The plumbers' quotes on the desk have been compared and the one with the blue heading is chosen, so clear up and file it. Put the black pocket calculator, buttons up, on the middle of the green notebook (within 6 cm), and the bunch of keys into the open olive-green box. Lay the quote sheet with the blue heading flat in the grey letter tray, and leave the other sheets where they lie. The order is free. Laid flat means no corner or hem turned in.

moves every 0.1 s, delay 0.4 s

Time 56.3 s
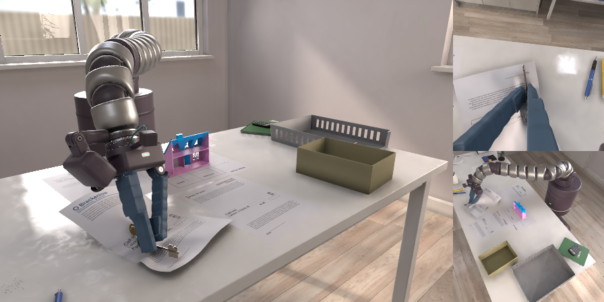C518 R462590387527589464440486421007e435510473

R500469509
R500472508
R500479506
R500489504
R500495502
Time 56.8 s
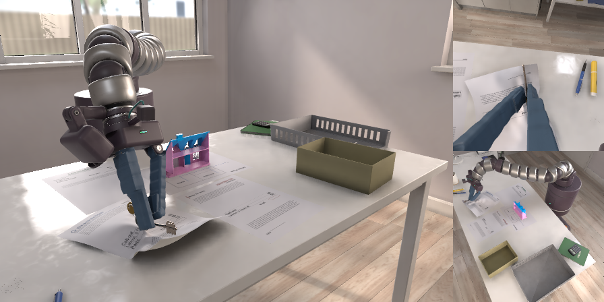C518 R462578389528589463440486421007e435508476

hold
hold
hold
R513496503500497498500e504496500
R527494504499495496500
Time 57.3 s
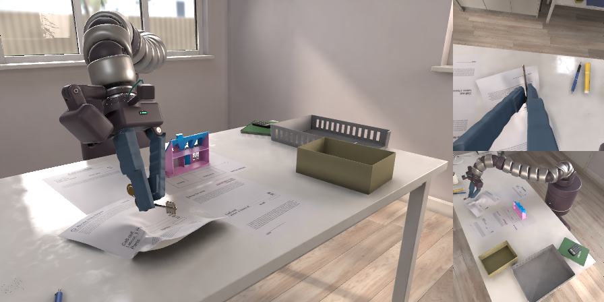C518 R461571391527589464440486421007e435504478

R541491506499493494500e508508499
R550491508499491492500e508511497
R554491508498489492500e511502496
R556489508498489491500e513498497
R555488511498490491500
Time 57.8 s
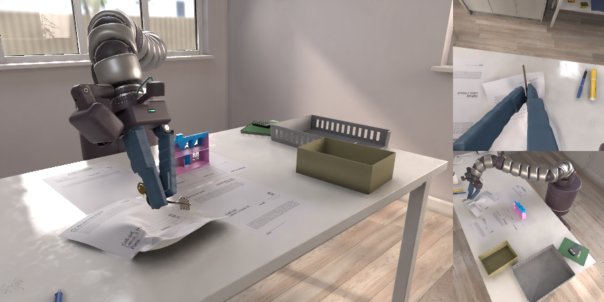C518 R469570392533587465443488418007e436503478

R556487514498490490500e512500498
R554487517498490491500
R553487520499491492500e515497501
R551488524500492492500e517495504
R549488528500492492500e518496508
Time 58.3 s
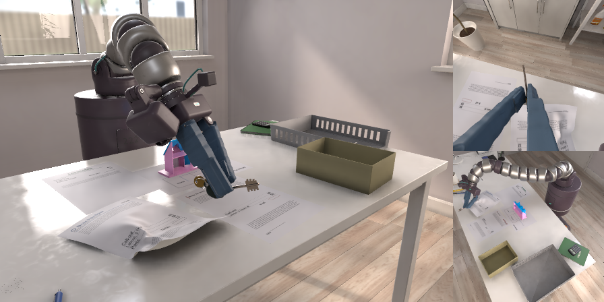C518 R499566397551581471458493409007e442505476

R547488532500493493500
R546486535501494494500e522495515
R542489537501495495500
R539489538501495496500
R538491540501496497500
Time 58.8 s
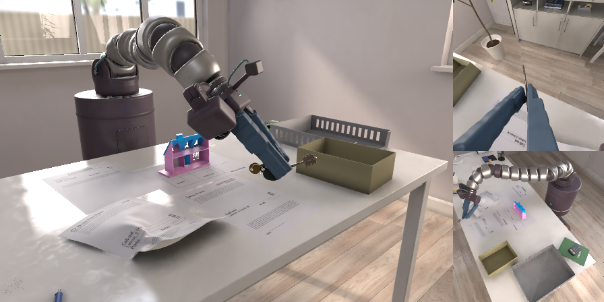C518 R527560409566572480473498404007e451503479

R536491542501497497500
R534494544501497498500
R532495545501498499500
R530498546
R527500548
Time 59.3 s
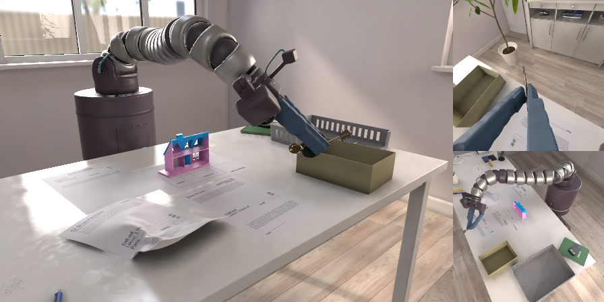C518 R549555430573567488481502402007e463501490

R525501549
R524503550500500502500
R523504550501501502500
R523506549501502502500
R522512545501502503500e501428499
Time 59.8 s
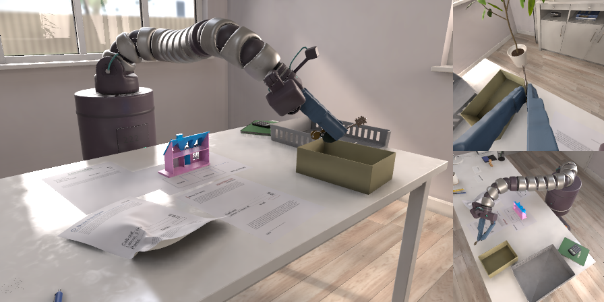C518 R566555455575566490484503401007e475502510

R519523535500502506500e504428472
R515530527499501508500e512449471
R509538522497501511500e521473481
R498551511497502513500e524497486
R492557501499503512500e522518490
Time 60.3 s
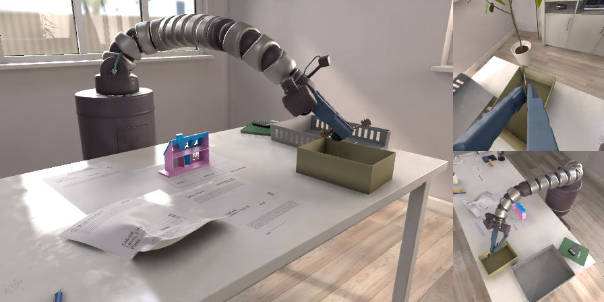C518 R578563476573568489479507403007e482494528

R492550499e515526492
R496528498
R497508497
hold
R499499501
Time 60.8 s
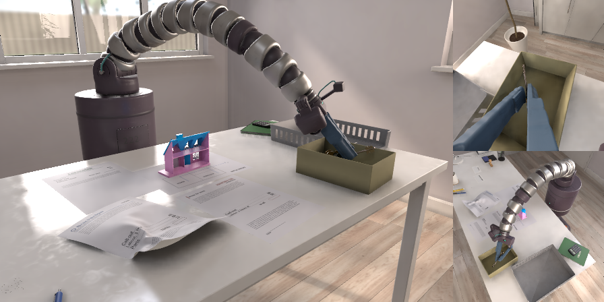C518 R584580483563576487476503403007e492488521

hold
R499498501
R498498500
hold
R499500500
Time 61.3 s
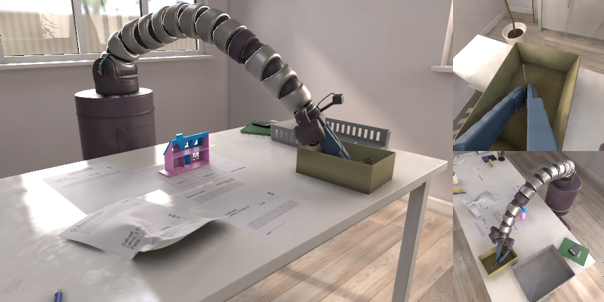C518 R583588483562577487475504403007e493493520

R499501499500500500535
hold
hold
hold
hold
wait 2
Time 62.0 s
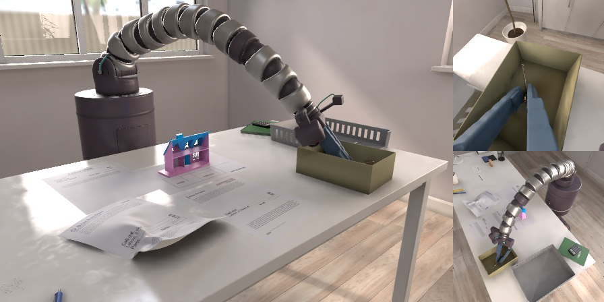C518 R583589482562578487475504403020e493494520

hold
hold
hold
R498498499
hold
